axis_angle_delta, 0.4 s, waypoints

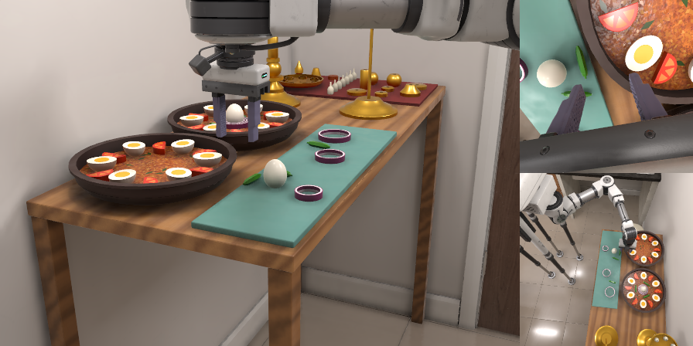R 695 -30 97, 1 0 -100, 100 8 1, 55. Base. Camera 75 839 411, 52 -78 -35, -84 -54 -2

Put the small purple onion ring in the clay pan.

position: -15.7 1.8 -1.6; rotation: 0.08 -0.03 -1.00 4.1
